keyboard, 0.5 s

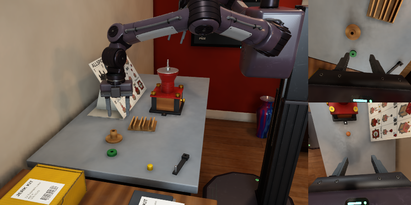R 120 251 1484, -28 95 -14, -94 -24 25, 64. L -136 407 843, 1 100 0, 100 -1 3, 56. Base. Camera 553, 0 40 92, 100 1 0

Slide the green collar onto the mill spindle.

L> a28 f63 s51
